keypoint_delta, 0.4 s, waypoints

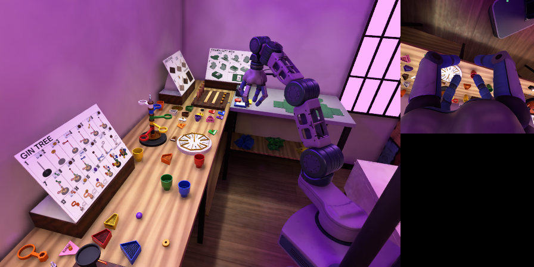R 268 444 1073, 0 100 0, -64 0 -77, 50, tips 0 -34 158, 34 0 157, 0 34 157, -35 0 158. Base. Camera 802, 2 51 86, 100 -4 0

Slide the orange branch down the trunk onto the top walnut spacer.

R500500500503500503498500496t500501499i500500500m500499499r500500499 B500500637
